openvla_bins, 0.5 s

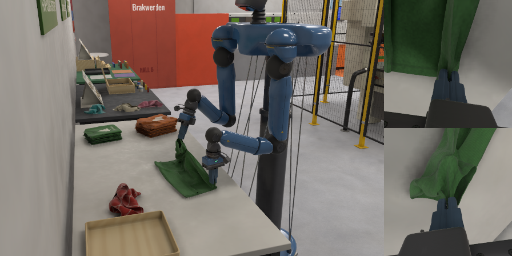R -56 45 1889, -30 95 12, -47 -3 -88, 3. L 99 245 1681, 1 95 31, 87 -16 47, 4. Base. Camera 800, 0 -95 -31

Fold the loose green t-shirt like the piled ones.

129 122 128 128 125 129 16 128 128 128 128 128 128 2 128 128 128
